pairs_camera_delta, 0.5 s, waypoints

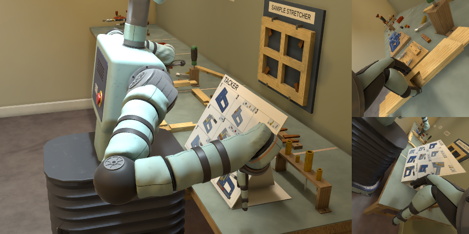R 159 184 1018, 0 93 37, 6 -37 93, 81, tips 13 -10 103, 18 89 104, 3 90 105. L -53 -161 2117, 2 93 38, 29 35 -89, 34, tips 13 -16 104, 17 -62 105, 4 -63 105. Base. Camera 693, 0 -93 -37

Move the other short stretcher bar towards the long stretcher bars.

R: position x=+0 y=+0 z=-1 thumb thumb_x=+0 thumb_y=+0 thumb_z=+0 index index_x=+0 index_y=+0 index_z=+0 | L: position x=-1 y=+18 z=+7 rotation rx=+0.3 ry=-0.4 rz=+1.2 grip=-15 thumb thumb_x=+2 thumb_y=-24 thumb_z=-7 index index_x=+0 index_y=+16 index_z=-4 middle middle_x=+0 middle_y=+10 middle_z=-3 | base forward=+1 left=-1 turn_left=+0.0
